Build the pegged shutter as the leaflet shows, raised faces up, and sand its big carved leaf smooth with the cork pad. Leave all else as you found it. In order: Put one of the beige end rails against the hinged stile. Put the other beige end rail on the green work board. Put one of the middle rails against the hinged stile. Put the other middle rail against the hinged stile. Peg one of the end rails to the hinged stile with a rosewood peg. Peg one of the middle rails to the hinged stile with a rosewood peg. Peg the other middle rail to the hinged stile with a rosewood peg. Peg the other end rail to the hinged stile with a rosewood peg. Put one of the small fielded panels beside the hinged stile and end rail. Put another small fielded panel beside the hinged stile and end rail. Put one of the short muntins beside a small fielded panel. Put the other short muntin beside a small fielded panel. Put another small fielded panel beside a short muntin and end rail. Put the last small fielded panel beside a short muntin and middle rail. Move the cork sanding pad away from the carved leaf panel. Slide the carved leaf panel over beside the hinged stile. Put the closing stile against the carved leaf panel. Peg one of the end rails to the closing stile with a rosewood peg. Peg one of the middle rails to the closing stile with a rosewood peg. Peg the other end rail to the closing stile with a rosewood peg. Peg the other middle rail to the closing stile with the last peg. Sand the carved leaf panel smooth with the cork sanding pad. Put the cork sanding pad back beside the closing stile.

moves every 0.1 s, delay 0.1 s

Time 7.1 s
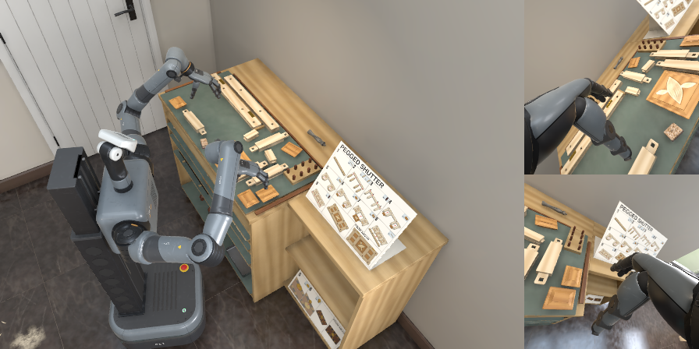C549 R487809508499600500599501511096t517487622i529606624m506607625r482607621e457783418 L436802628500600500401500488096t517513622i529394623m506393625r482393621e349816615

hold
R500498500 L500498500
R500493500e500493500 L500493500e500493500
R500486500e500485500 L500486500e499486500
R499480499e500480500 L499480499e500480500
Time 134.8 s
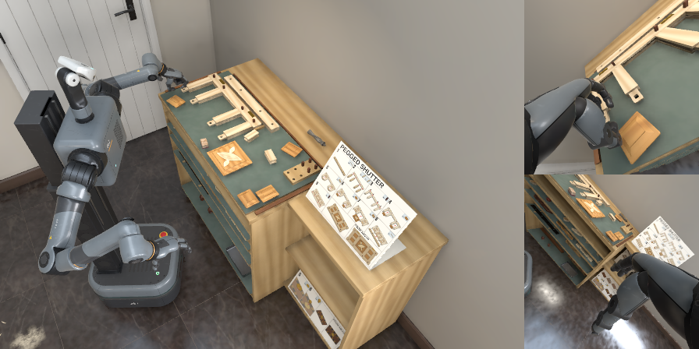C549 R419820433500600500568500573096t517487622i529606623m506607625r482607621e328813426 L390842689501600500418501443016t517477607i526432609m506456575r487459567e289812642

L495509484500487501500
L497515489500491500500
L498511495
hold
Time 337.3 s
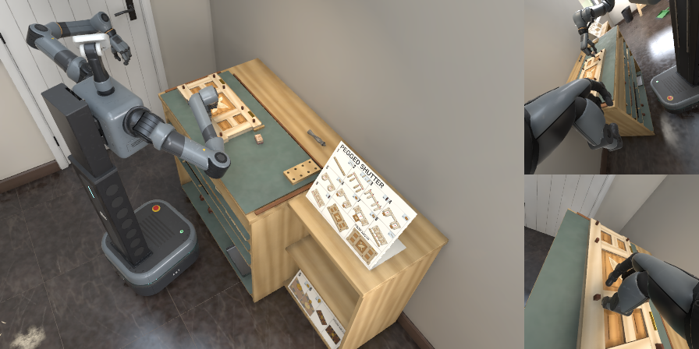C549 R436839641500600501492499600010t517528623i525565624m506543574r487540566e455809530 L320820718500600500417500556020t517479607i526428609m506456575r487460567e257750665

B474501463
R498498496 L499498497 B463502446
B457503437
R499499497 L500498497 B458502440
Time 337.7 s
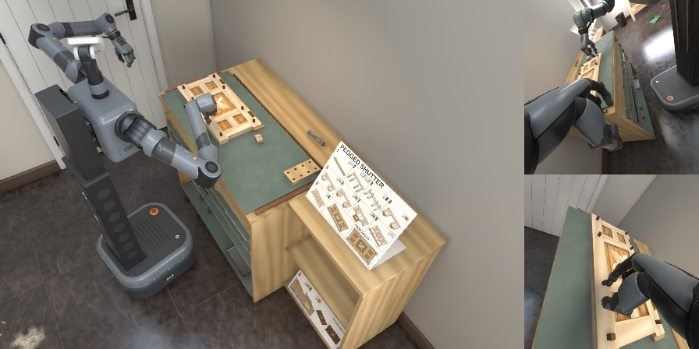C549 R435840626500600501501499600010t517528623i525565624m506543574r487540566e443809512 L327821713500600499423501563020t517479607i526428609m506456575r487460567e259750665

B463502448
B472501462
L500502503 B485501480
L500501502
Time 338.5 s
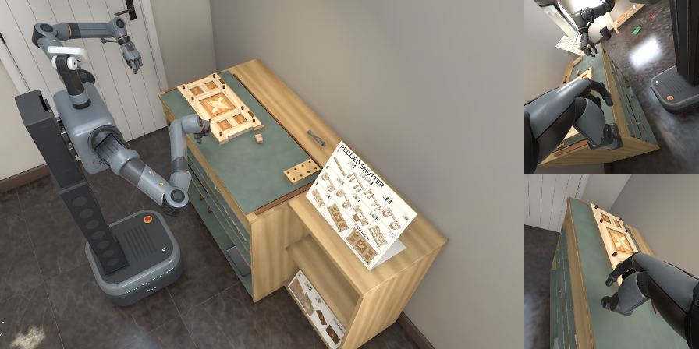C549 R430840597500600501518499598010t517528623i525565624m506543574r487540566e419809484 L337821701500600499434500575020t517479607i526428609m506456575r487460567e262750666

hold
hold
hold
hold
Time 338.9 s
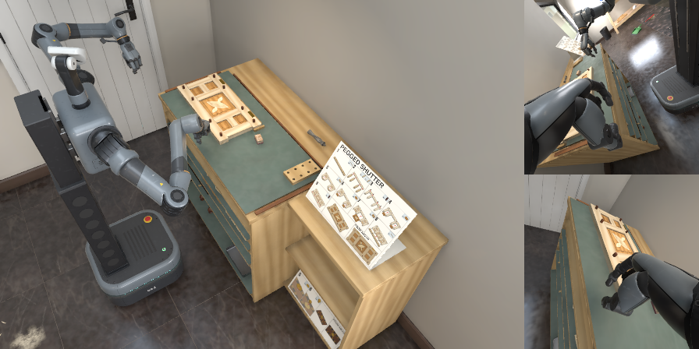C549 R429839597500600501518499598010t517528623i525565624m506543574r487540566e419809484 L337820701500600499434500575020t517479607i526428609m506456575r487460567e262750666

hold
Rt500499500i500503501m500500501
Rt499489502i501514503m500502514
Rt499475502i502525502m500514534
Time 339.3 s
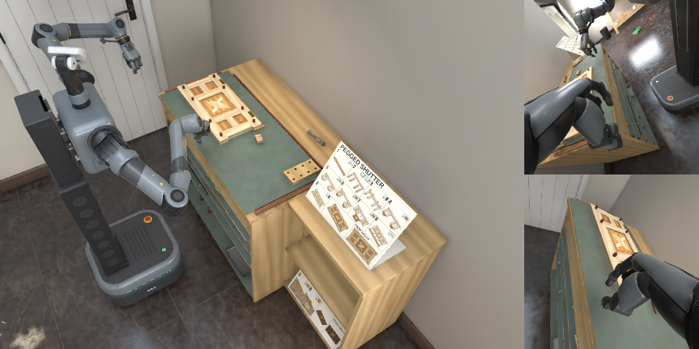C549 R429839597500600501518499598010t517528623i525565625m506543575r487540566e419809484 L337820701500600499434500575020t517479607i526428609m506456575r487460567e262750666

Rt500466499i503534498m500543545
Rt501471497m500554534
Rt501482496i501515497m500547514
Ri501507498m500526502
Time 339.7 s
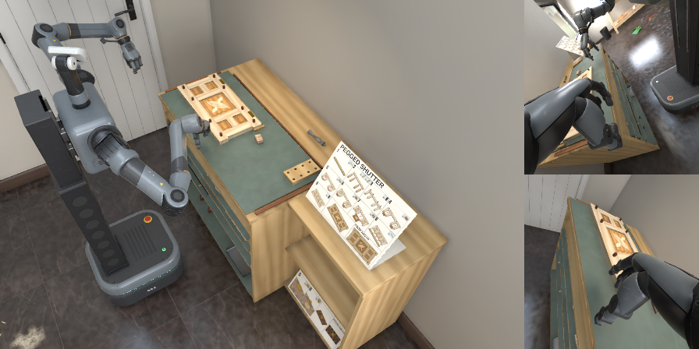C549 R429839597500600501518499598079t517495624i528600625m506581623r487540566e419809484 L337820701500600499434500575020t517479607i526428609m506456575r487460567e262750666

hold
Rm500504500
hold
hold
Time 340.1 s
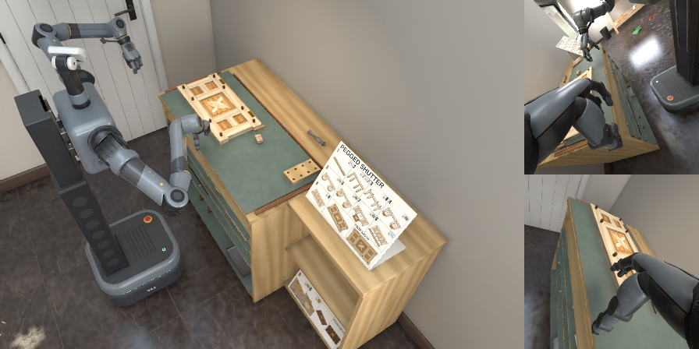C549 R430839597500600501518499598096t517488622i529606623m506606625r487540566e419809484 L337820701500600499434500575020t517479607i526428609m506456575r487460567e262750666

hold
R515501503500507500500t500510502i499492502m500498500
R530501507500514500500t500516502i499487502m500492500
R538502509500517500500t500518502i499485501m500489500
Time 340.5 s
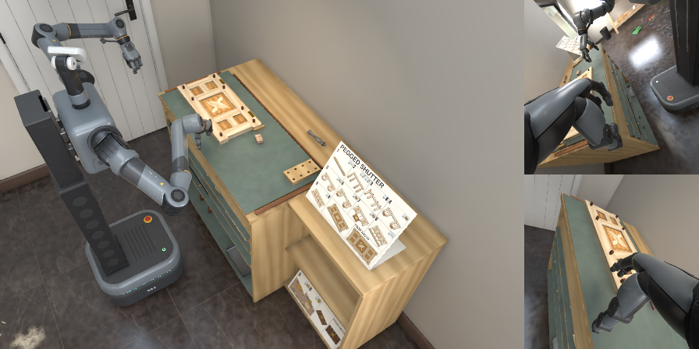C549 R434840598500600501525499597095t517492623i529602624m506606625r487540566e419809485 L337820701500600500434500575020t517479607i526428609m506456575r487460567e262750666

R540502509500518500500t500514501i499489500m500489500
R540502508500519500500t500513500i499490500m500489500
R540501508500519500500t500512500i499489500m500488500
R540501509500518499500t500507500i499489500m500488500
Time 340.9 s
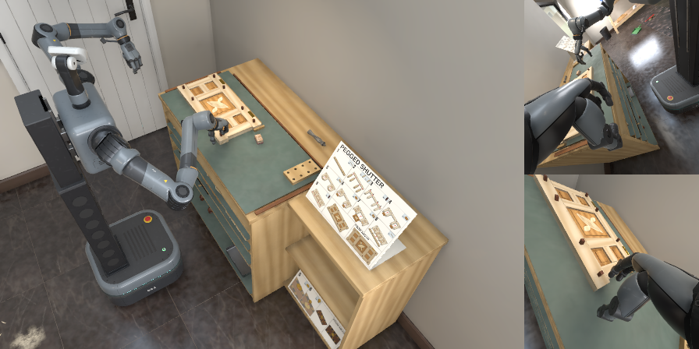C549 R451841602500600500550500586061t517511624i527586625m506591625r487540566e422812492 L337820701500600500434500575020t517479607i526428609m506456575r487460567e262750666

R540502509500518499500t500504500i500496500m500488500
R540502509500519499500i500496500m500495500
R540502509500519499500m500495500
R539502509500519500500t500502499i500496499m500499499
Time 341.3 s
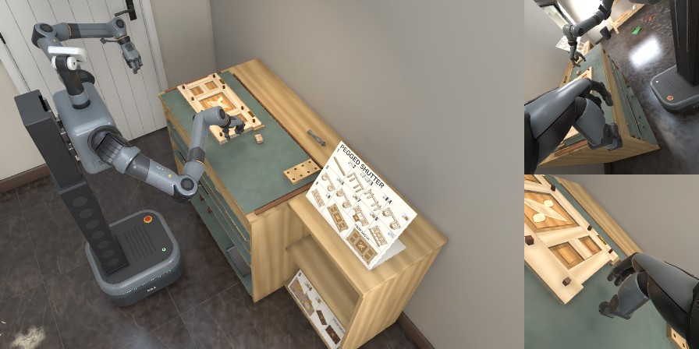C549 R468841606500600500572500569045t517517624i526578625m506579625r487540566e425813502 L337820701500600500434500575020t517479607i526428609m506456575r487460567e262750666

R540502509501519500500t500501500i500499500m500497500
R540501509500518499500
R540502509500518499500i500501500m500499500
R537502508500517499500
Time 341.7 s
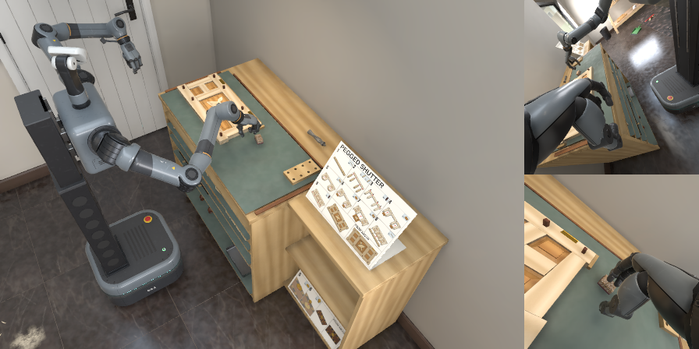C549 R485842610500600500588501547042t517518624i526576625m506576625r487540566e428812515 L337820701500600500434500575020t517479607i526428609m506456575r487460567e262750666

R531501507500515499500
R518500504500509499500
R507500501
hold
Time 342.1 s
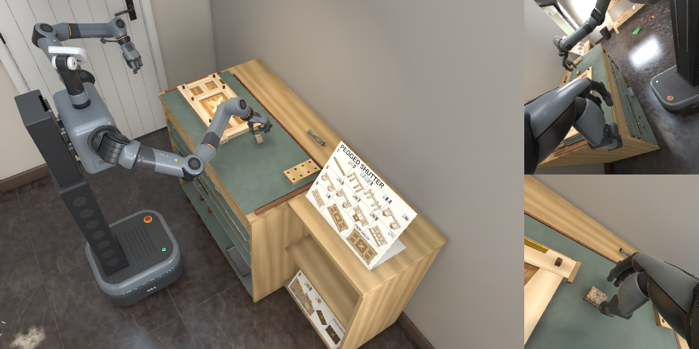C549 R496843613500600499595501531042t517518624i526576625m506576624r487540566e429810526 L337820701500600499434500575020t517479607i526428609m506456575r487460567e262750666

hold
hold
hold
hold
R499514502e499502500
